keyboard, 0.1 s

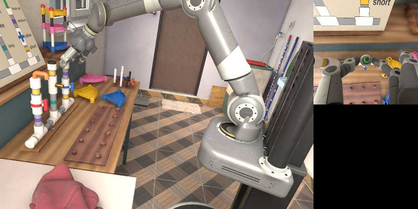R -361 307 982, -57 82 9, 12 -3 99, 33, tips 0 -29 175, 30 99 175, 0 27 178, -30 98 175. Base. Camera 544, 7 42 91, 99 -15 0

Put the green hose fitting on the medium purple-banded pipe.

> d4 r7 s1 z35 thumb 0 -9 1 index 0 5 -3 middle 0 9 0 ring 0 4 -3
